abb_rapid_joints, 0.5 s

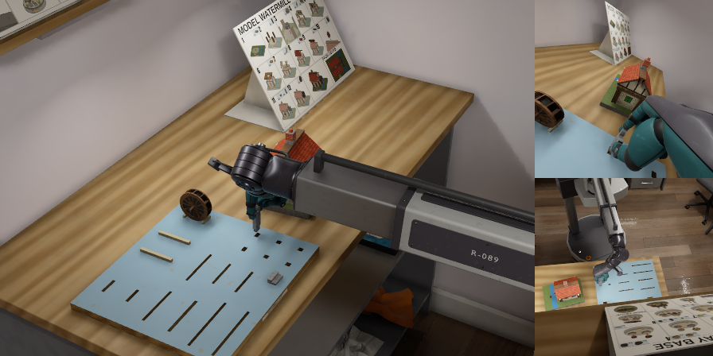R joints 12 93 169 -38 -84 100, 711 -261 934, 23 -7 -97, -29 -96 0, 1, tips 15 32 122, 16 63 122, 7 33 77, -8 29 70, -16 30 61. Torso joints 592. Base. Camera 345 1084 1954, 20 -80 -56, -97 -24 -2
MoveAbsJ [12.2,92.9,169.4,-38.2,-84.1,100.4], vmax, fine, tool0;
g_MoveTo 0.9;
Set_thumb [15.1,31.9,121.9];
Set_index [16.3,63.2,122.4];
Set_middle [6.5,32.6,77.2];
Set_ring [-7.9,29.2,70.1];
Set_little [-16.2,29.6,60.7];
Set_torso [592.1];
Set_base [0.0,0.0,0.0];

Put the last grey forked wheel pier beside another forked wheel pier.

MoveAbsJ [12.2,93.4,169.4,-38.2,-84.5,100.1], vmax, fine, tool0;
g_MoveTo 0.0;
Set_thumb [18.1,49.9,114.9];
Set_index [18.4,46.6,118.5];
Set_middle [6.5,31.6,71.9];
Set_ring [-7.9,28.2,64.7];
Set_little [-16.6,30.6,58.0];
